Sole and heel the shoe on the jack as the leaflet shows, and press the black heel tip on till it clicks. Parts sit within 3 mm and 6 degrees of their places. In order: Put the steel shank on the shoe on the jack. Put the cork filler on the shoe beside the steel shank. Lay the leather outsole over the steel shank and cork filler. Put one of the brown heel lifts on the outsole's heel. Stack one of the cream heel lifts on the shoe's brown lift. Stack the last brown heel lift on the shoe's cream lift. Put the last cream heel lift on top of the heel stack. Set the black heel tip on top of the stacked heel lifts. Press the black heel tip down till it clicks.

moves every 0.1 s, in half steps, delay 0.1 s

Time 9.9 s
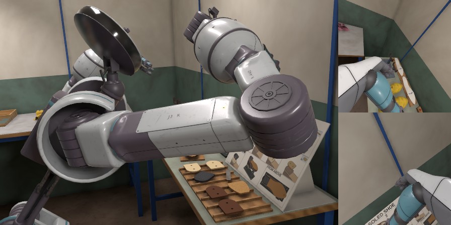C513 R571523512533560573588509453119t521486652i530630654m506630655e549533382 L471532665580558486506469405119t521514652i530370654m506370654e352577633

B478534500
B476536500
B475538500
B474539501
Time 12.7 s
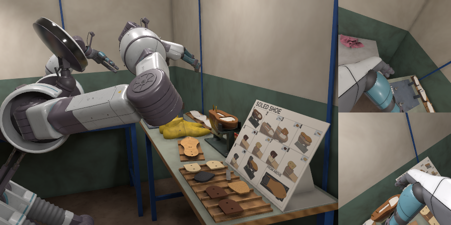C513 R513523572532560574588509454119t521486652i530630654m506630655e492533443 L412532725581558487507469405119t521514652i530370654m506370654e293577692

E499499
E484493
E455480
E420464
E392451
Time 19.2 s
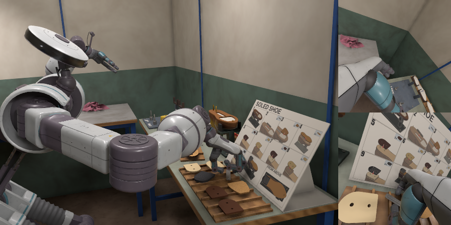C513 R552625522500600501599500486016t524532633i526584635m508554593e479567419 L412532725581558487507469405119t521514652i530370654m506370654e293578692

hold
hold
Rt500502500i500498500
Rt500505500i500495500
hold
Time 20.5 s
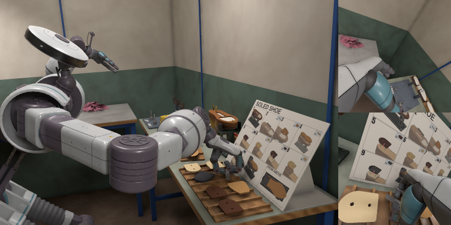C513 R552626522500600501599500486002t524540633i527571636m508554593e479567419 L412532725581558487507469405119t521514652i530370654m506370654e293578692

Rt501501499i501498499m500500499
Rt501503498i501496497m500500496
Rt501504498
Rt501505498i501495498m500500496
Rt500504499i500496499m500500496
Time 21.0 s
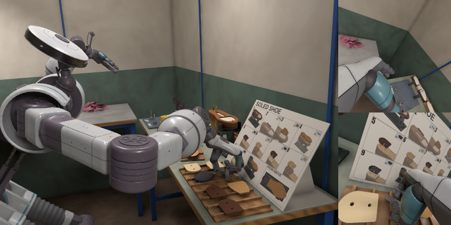C513 R552626522500600501599500486002t524541633i527570635m509554589e479567419 L412532725581558487507469405119t521514652i530370654m506370654e293578692

Rm500500496
Rm500500496
hold
R500496502m500501497
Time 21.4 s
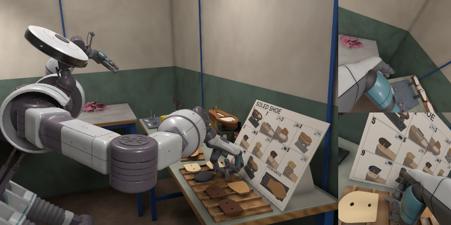C513 R552626522500600501599500486001t524541633i527570636m509554584e479567419 L412532725581558487507469405119t521514652i530370654m506370654e293578692

R500482510
R500464522500498500500
R499448542498496500500e526474530
R497438558496494500500e537470545
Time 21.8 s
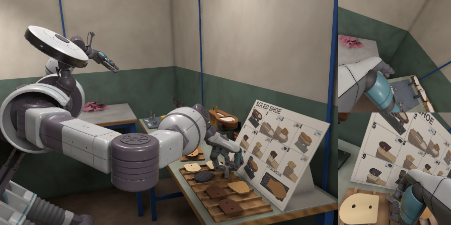C513 R552622524500600501599500486001t524541633i527570636m509555582e480566420 L412532725581558487507469405119t521514652i530370654m506370654e293578692

R495432576494492500500e545466557
R495432584492490502500e549466569
R495432590492488502500e549464575
R497432592492486500500e547464581
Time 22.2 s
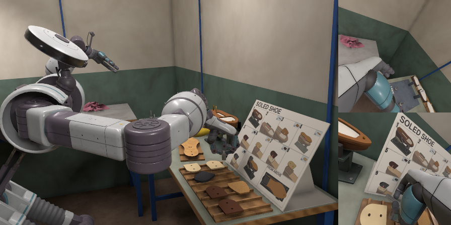C513 R551609538500600497600500491001t524541633i527570636m509555582e488560431 L412532725581558487507469405119t521514652i530370654m506370654e293577692

R496436594492486500500e543462581
R498438594492486500500
R498442596492486500500
R498444596492486498500e534464595
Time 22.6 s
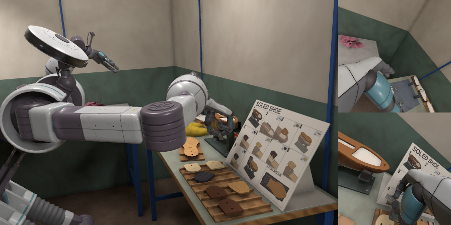C513 R550596557500600491600500501001t524541633i527570636m509555582e497552448 L412532725581558487507469405119t521514652i530370654m506370654e293577692

R500446598492486498500e530460598
R502446600492486498500e524458596
R502452602492486498500e520462602
R504454604492486498500e516466604
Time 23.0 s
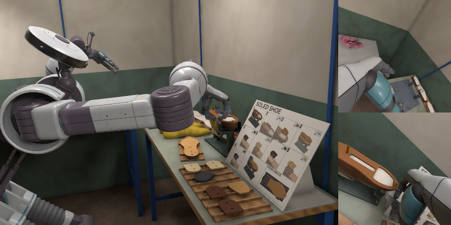C513 R550584579502599484599500512001t524541633i527570636m509555582e504542473 L412532725581558487507469405119t521514652i530370654m506370654e293577692

R506464604492486498500e512474606
R510472604492488498500e506472604
R516480604494488496500
R520500596496490496500
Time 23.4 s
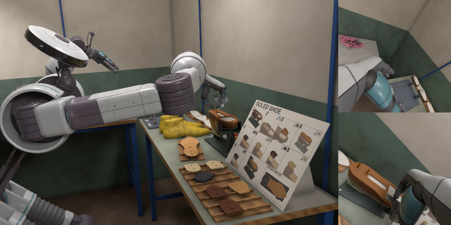C513 R551577598504598479598501520001t524541633i527570636m509555582e506538490 L412532725581558487507469405119t521514652i530370654m506370654e293577692

R527518578498492496500
R529532556498494498500
R526538530
R520532516500498498500e500510516
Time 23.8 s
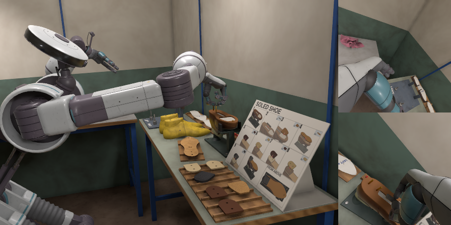C513 R557580615506597476596501526001t524541633i527570636m509555582e506539508 L412532725580558487507469405119t521514652i530370654m506370654e293577692

R510520504
hold
hold
hold
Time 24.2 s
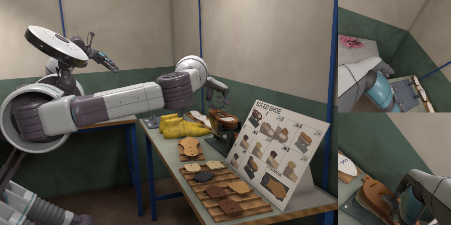C513 R559583616507597476596500527001t524541633i527570636m509555582e506540509 L412532725581558487507469405119t521514652i530370654m506370654e293578692

R504512502492496496500
R506520504486494492500
R502518504488496492500
R502506502494498496500
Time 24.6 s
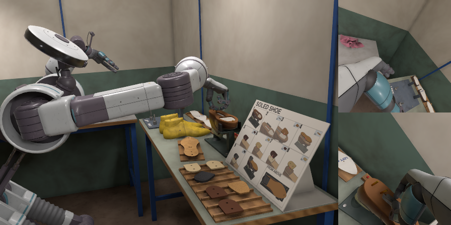C513 R559585616510595472596499529001t524541633i527570636m509555582e506540511 L412532724581558487507469405119t521514652i530370654m506370654e293578692

R500500500
hold
hold
hold
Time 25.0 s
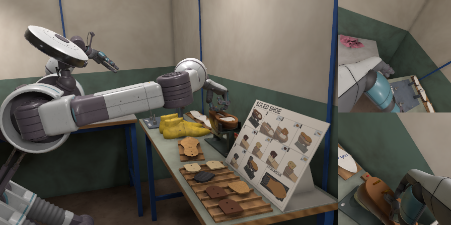C513 R560586616512594469595498530001t524541633i527570636m509555582e505540512 L412532725581558487506469405119t521514652i530370654m506370654e293578692

R500502500502500502500
R498504500
R500508500502500502500
R500510500
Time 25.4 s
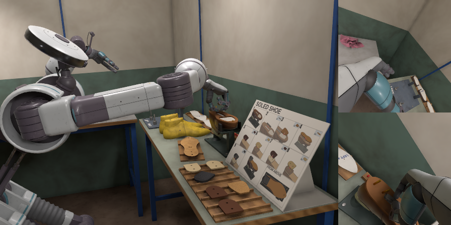C513 R559587617511595470595498530001t524541633i527570636m509555582e506540511 L412532725581558487507469405119t521514652i530370654m506370654e293578692

R500508504
R498504506
R498500506
hold
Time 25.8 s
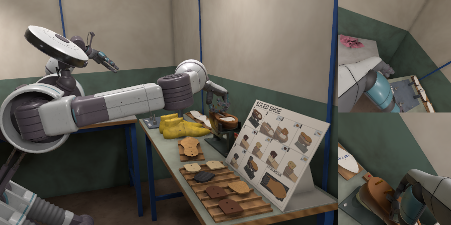C513 R559588617511595470595499530001t524541633i527570636m509555582e506541512 L412532725581558487507469405119t521514652i530370654m506370654e293578692

hold
Rt500502499i501497498
Rt500501500i500499500
Rt500499500i500501500
hold
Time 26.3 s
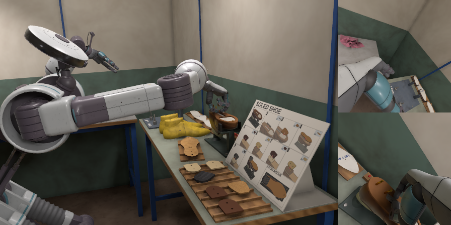C513 R559588617511595470595499530002t524541634i527570636m509555582e506541512 L412532725581558487507469405119t521514652i530370654m506370654e293578692

Rt500499500i500502500
Rt500498500
Rt500497500i499506500m500499504
Rt500494500i499509500m500499507
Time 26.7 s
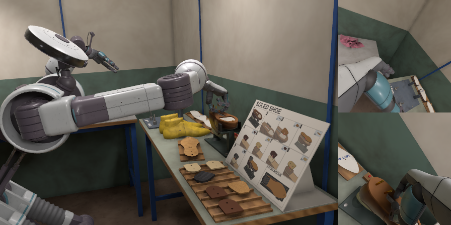C513 R559588618511595470595499530004t524539634i527572636m509555582e506541512 L412532725581558487507469405119t521514652i530370654m506370654e293578692

Rt500492500i498511499m500500507
Rt500494500i499507499m500500506
Rt500498500m500500504
Rt501501500m500500503
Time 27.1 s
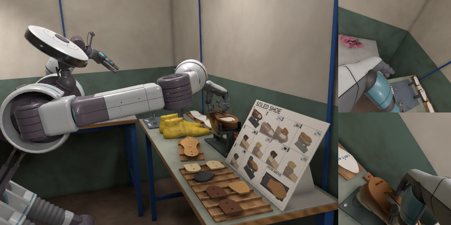C513 R559588618511595470595499530017t524532633i526583635m509554590e506541512 L412532725581558487507469405119t521514652i530370654m506370654e293578692

R500498500
R500486500t500501500
R500472500
R500462500
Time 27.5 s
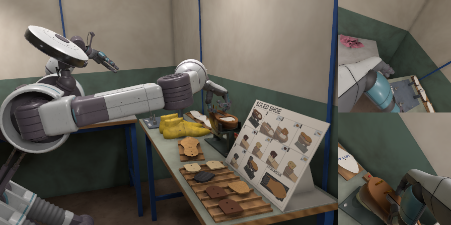C513 R559586618511595470595499530016t524533634i526583635m509555592e505540512 L412532725581558487507469405119t521514652i530370654m506370654e293578692

R498466500
R500478500e496480500
Re498488502 Le500500500
hold
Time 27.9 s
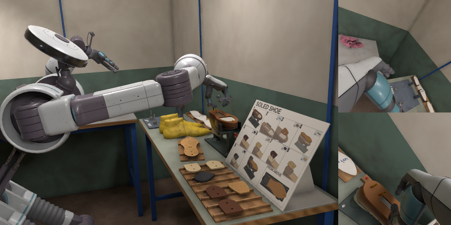C513 R559580618511595470595499530015t524533633i526583635m509555592e505536512 L412532725581558487507469405119t521514652i530370654m506370654e293577691

hold
hold
hold
Rt500499501i499502503
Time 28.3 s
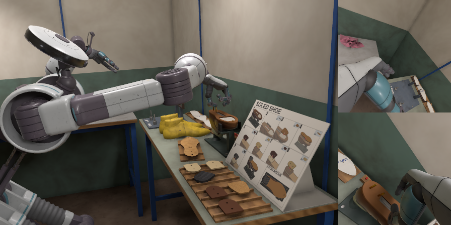C513 R559581618511595470595499530015t524533633i526583635m509555592e505537512 L412532725581558487506469405119t521514652i530370654m506370654e293578692

Rt501492510i498511512
Rt500475519i496528519
Rt500466518i497538514
Rt498464508i499531504
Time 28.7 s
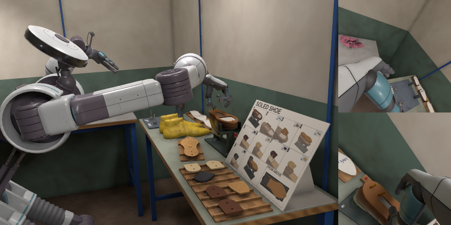C513 R559581618511595470595499530042t525517649i522604652m509555592e505537512 L412532725581558487507469405119t521514652i530370654m506370654e293578692

Rt497477500i500518498
Rt497487498
Rt499495499i500503500
hold
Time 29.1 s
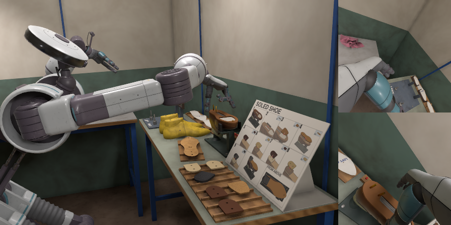C513 R559581617511595470595499530084t522488652i521630652m509555592e505537512 L412532725581558487507469405119t521514652i530370654m506370654e293578692

hold
R498490486t500508501i500497501
R495480468502500500500t500512501i500495501
R493478442508500502500t500513501i500492501
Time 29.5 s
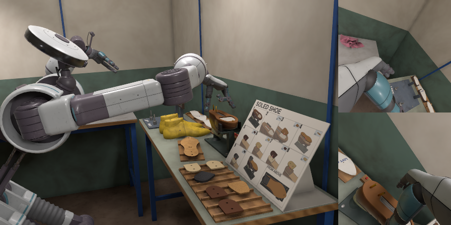C513 R559580617511595470595499530084t522487652i522627654m509555592e505537512 L412532725581558487507469405119t521514652i530370654m506370654e293578692

R491486420512502504500t500510501i500492500e506506404
R490494400516502506500i500493499e504514382
R490500392518500508500e498522368
R490504386520500508500t500501498i500494499e490528358
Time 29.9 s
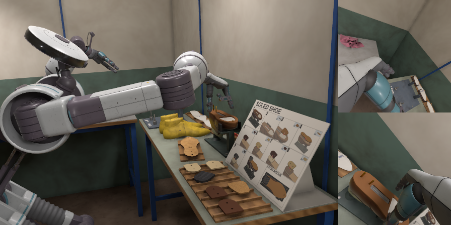C513 R557577600509597479596498529061t522503655i522613655m509555592e506539486 L412532725581558487506469405119t521514652i530370654m506370654e294578692

R490506384522500510500t500504499i500493500e482534360
R488510384524502510500t500508500i500490500e472538356
R490514386524502510500t500510500i500489500e464540363
R492516386524502510500t500511500i500489500e454542363
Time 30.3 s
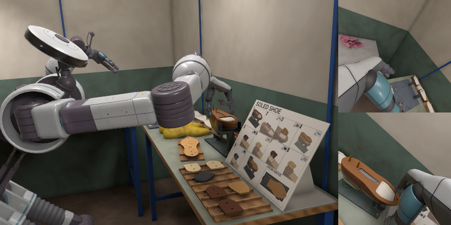C513 R555578580504600493596498529054t522506653i522606655m509555592e502544464 L412532725581558487506469405119t521514652i530370654m506370654e293578692

R492518386526500510500t500510500i500496500e444544365
R492520384528500510500t500508500i500496500
R492522384528500510500t500501500i500496500
R494526386528502512500i500499500
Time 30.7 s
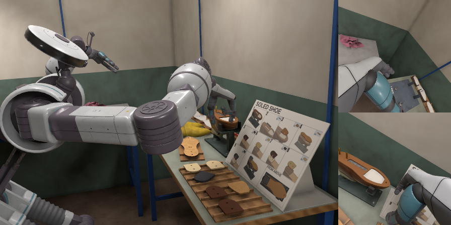C513 R553582558499599511596498528037t522518654i522597655m509555592e491553437 L412532725581558487506469405119t521514652i530370654m506370654e293578692

R496528388526502510500t500501500i499500500e414534389
R496532390526500510500i500498500e408526395
R496532390526500510500t500506499i500494499m500500498e404524404
R498536390526500510500t500502500i500500499m500500501e403522412
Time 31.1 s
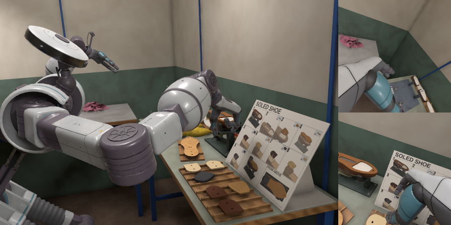C513 R551587536493595529596499527035t522519654i521595655m509555592e474561413 L412532725581558487506469405119t521514652i530370654m506370654e293578692

R500540390526502508500i500502500m500500501e405518424
R502546394524502508500e411514435
R504548398524500508500
R508558406522500506500
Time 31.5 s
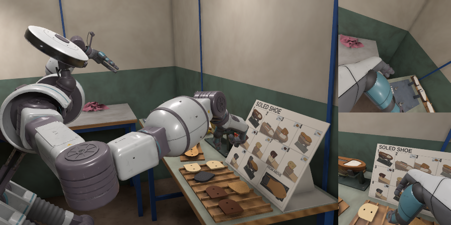C513 R551596512488587548596499527033t522521653i522595655m509555593e451565395 L412532725581558487506469405119t521514652i530370654m506370654e293577692

R513562416518500506500
R517562438514500504500
R519560458512502504500
R518552480
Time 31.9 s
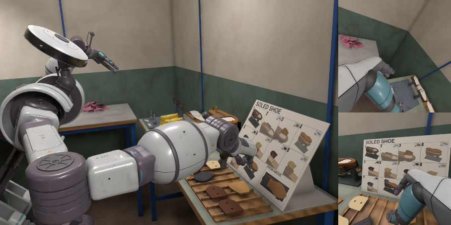C513 R553606497485581557596499527033t522521654i522595655m509555593e444567391 L412532724581558487506469405119t521514652i530370654m506370654e293577692

R516540492
R510520500500500500500
hold
R500500500500500500500
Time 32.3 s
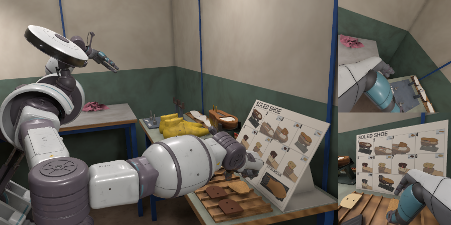C513 R557614495484578560597500526033t522521654i522595655m509555593e444570392 L412532725581558487507469405119t521514652i530370654m506370654e293577692

hold
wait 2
R500504500
R500510498
R500512498500498500500
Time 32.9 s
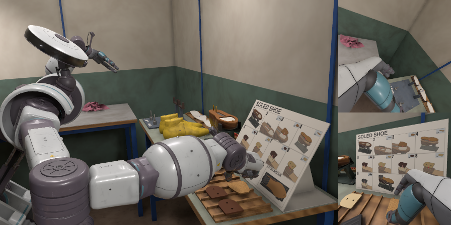C513 R557615495484579560597500526033t522521654i522595655m509555593e444570392 L412532725581558487507469405119t521514652i530370654m506370654e293577692

R500512498
R500512500
R498514500
R500512502e502494500
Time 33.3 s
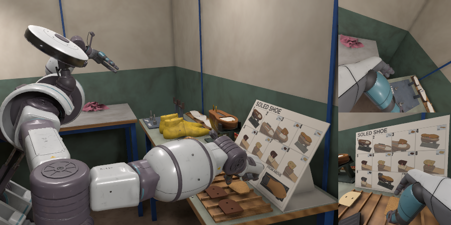C513 R557618495484579560596500527033t522521654i522595655m509555593e444571392 L412532725581558487507469405119t521514652i530370654m506370654e293577692

R500512500e502494500
R500510500
R498512500
R500508500
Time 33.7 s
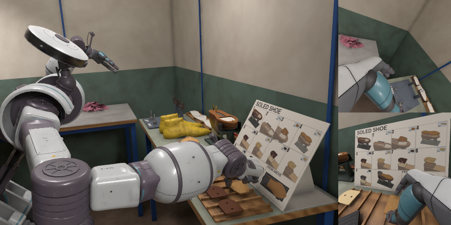C513 R556620495484579560596500527033t522521654i522595655m509555593e445571392 L412532725581558487507469405119t521514652i530370654m506370654e293578692

hold
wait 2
Rt500504500i500497500
Rt499506500i500495500
hold
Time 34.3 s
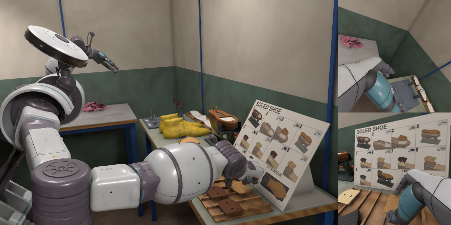C513 R557620495484579560596499527030t522523654i522593655m509555593e445571392 L412532725581558487507469405119t521514652i530370654m506370654e293578692

Rt499505500i500495500
Rt499505500i500495500
Rt499505500i500495500
Rt499505500i500499500
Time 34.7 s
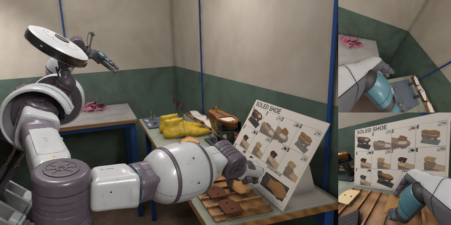C513 R557620495484579560596499527024t522528654i522589655m509555593e445571392 L412532725581558487507469405119t521514652i530370654m506370654e293578692

Rt499503499i500497499
Rt500507498i501493499m500500498
Rt500510497i502489498m500499496
Rt500512498i502488498
Rt500512498m500500496
Rm500500496
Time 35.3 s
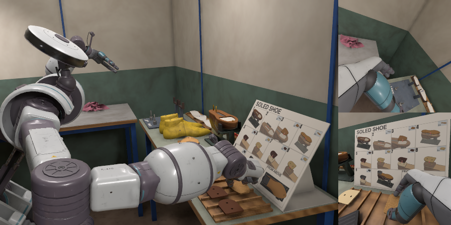C513 R557620495484578560596499527023t522528653i523589655m509554590e445571392 L412532725581558487507469405119t521514652i530370654m506370654e293578692

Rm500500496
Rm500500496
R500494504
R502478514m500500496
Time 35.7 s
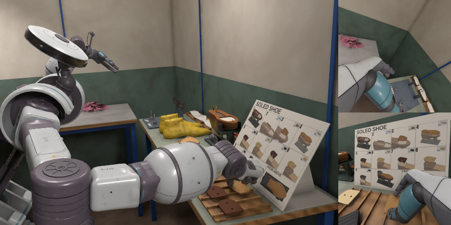C513 R557620495484579560596500527023t522528654i523589655m509554585e445571392 L412532725581558487507469405119t521514652i530370654m506370654e293578692

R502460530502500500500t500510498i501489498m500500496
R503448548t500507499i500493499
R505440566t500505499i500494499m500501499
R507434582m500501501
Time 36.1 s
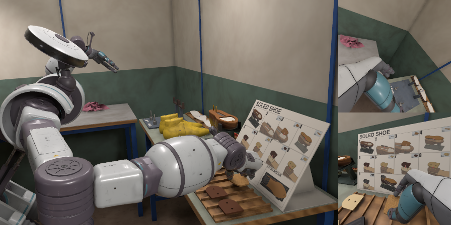C513 R557612502484578561596499527023t521528654i522589655m509554580e449570394 L412532725581558487507469405119t521514652i530370654m506370654e293578692

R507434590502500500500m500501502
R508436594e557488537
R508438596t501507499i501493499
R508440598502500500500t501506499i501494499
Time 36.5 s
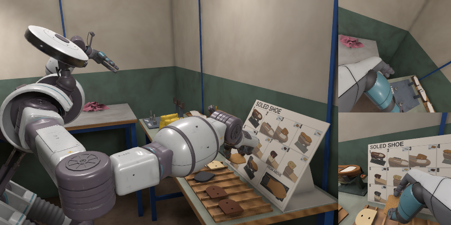C513 R558600518483577561596500527024t521528653i522589655m509555582e457569400 L412532725580558487507469405119t521514652i530370654m506370654e293578692

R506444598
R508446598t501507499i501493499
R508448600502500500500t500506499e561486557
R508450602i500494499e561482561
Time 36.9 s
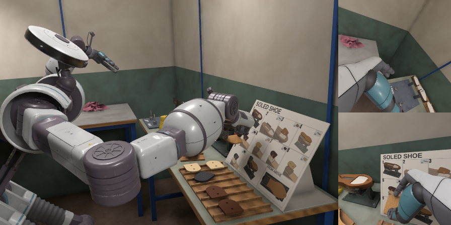C513 R560587540483577562596500527024t521528653i522588655m509555582e473567413 L412532725580558487507469405119t521514652i530370654m506370654e293578692

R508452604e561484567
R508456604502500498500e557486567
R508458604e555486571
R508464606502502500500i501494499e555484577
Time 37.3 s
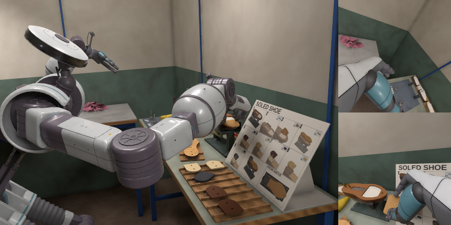C513 R561578559483576563596499527024t521528653i522588655m509555582e482564423 L412532725580558487507469405119t521514652i530370654m506370654e293577692

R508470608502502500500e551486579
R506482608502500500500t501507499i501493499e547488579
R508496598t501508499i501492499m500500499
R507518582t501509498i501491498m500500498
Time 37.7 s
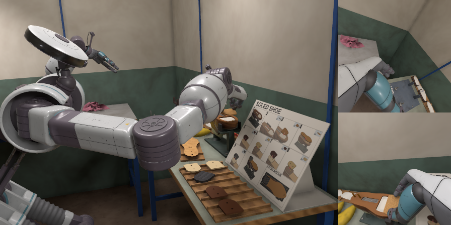C513 R562572580483575564596499527024t521528653i522588655m509555582e493561440 L412532725581558487507469405119t521514652i530370654m506370654e293577692

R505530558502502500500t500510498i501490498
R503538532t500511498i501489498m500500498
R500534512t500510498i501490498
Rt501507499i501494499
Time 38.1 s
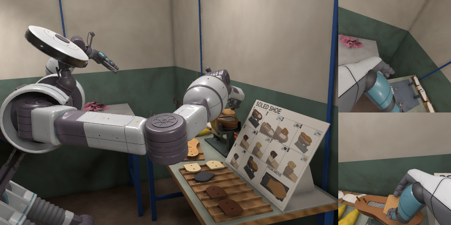C513 R564577593482575564596500527024t521528653i522588655m509555580e498564450 L412532725580558487507469405119t521514652i530370654m506370654e293578692

R500504500t501506499i501495499m500500501
Rm500500502
Rm500500503
R500506498498502500500t501508499i501492499m500500501
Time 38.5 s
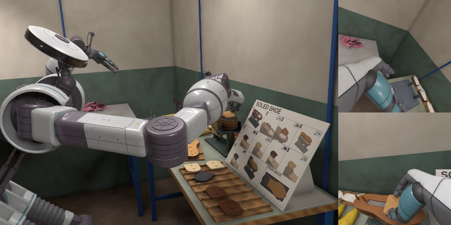C513 R564579594483575564596499527024t521528653i522588655m509555580e498565450 L412532725581558487507469405119t521514652i530370654m506370654e293578692

R500514496496508500500t501509498m500500499
R500516498494510502500m500500498e500490500
R502510500i501491498
R502502500m500500499
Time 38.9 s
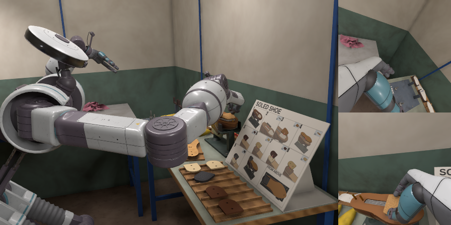C513 R564582593485576563597501523024t522528653i522589655m509555580e498565450 L412532725581558487507469405119t521514652i530370654m506370654e293578692

hold
Rm500500499
hold
hold
R498502500
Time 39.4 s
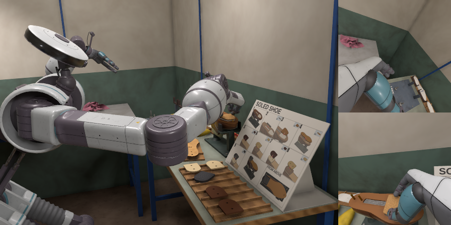C513 R564582593485576563598501522024t522528653i522588655m509555579e498564450 L412532725581558487507469405119t521514652i530370654m506370654e293577692

R498504500
R500506500500500498500
R500508500
R500508496
